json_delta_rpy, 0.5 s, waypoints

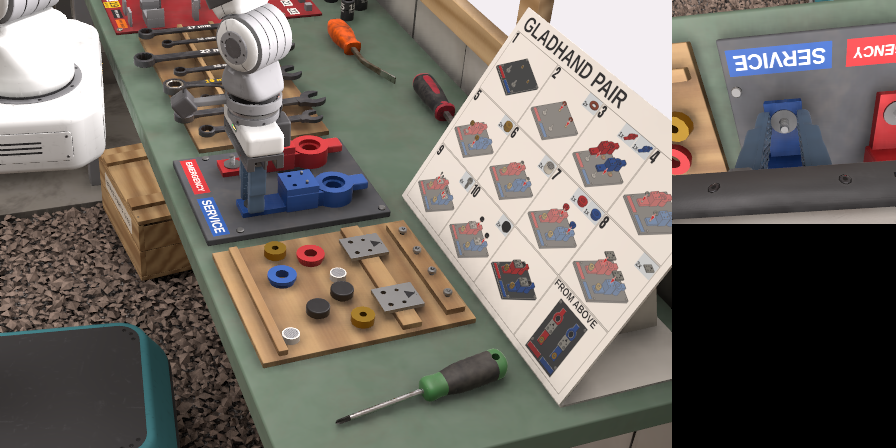R 355 -332 32, 0 0 -100, -14 99 0, 23. Base. Camera 193 -1447 775, 20 80 -57, 98 -20 5

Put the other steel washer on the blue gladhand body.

{"arm": {"position": {"x": 0.5, "y": -1.8, "z": 16.5}, "rotation": {"roll": -0.1, "pitch": -0.1, "yaw": 0.0}, "grip": 0.35}, "base": {"forward": 0.2, "left": 0.0, "turn_left": 0.0}}
